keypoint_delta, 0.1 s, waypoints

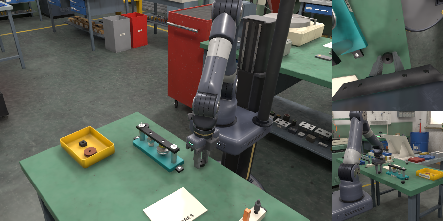R 123 639 744, 0 100 0, 74 0 67, 28. Base. Camera 1475, 0 51 86, 100 -1 0

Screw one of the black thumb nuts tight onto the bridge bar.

R500498500521499519479499481 B500500500
